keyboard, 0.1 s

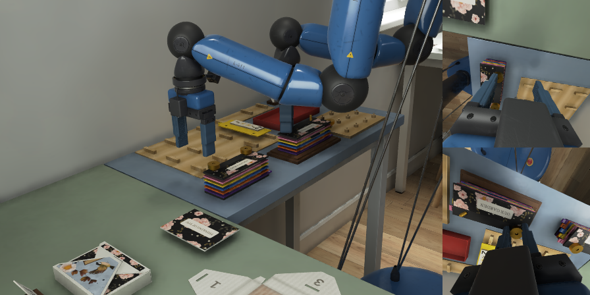R 137 430 1171, 0 100 0, -21 0 -98, 25. L -80 404 1008, 0 100 0, -71 0 70, 75. Base. Camera 504, -2 38 93, 100 6 0

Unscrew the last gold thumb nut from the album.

R> q1 z15
